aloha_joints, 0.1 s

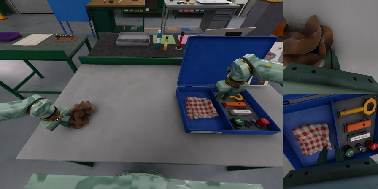R joints 100 61 -111 92 -123 92 4, 489 -418 125, 1 -15 -99, 2 -99 15, 23. L joints 89 79 -120 110 -123 62 -98, 356 426 14, 5 -2 -100, -89 45 -5, 2. Torso joints 353. Base. Head 2 50. Camera 137 2 565, 64 2 -77, 4 -100 0
[1.551, 1.385, -2.088, 1.911, -2.145, 1.088, -1.707, 0.02, 1.752, 1.064, -1.934, 1.602, -2.153, 1.597, 0.066, 0.20, 0.353, 0.000, 0.000, 0.000, 0.036, 0.878]

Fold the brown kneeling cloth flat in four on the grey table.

[1.666, 1.387, -2.126, 1.981, -2.159, 1.178, -1.695, 0.00, 1.749, 1.083, -1.905, 1.623, -2.093, 1.565, -0.013, 0.29, 0.353, 0.000, 0.000, 0.000, 0.037, 0.877]
